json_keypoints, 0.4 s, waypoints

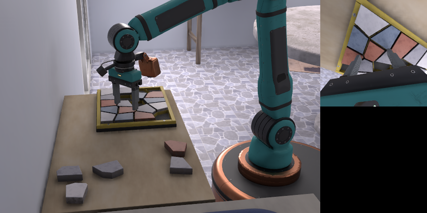R 640 217 855, 0 0 -100, 75 -67 0, 74. Camera 548 1505 1423, -2 -91 -41, -100 2 -1
{"arm": {"points": [640.5, 216.5, 975.3, 605.0, 248.4, 855.5, 675.3, 185.5, 855.1]}}

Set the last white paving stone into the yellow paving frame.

{"arm": {"points": [659.3, 292.1, 984.6, 623.3, 317.4, 864.8, 694.0, 266.9, 864.5]}}
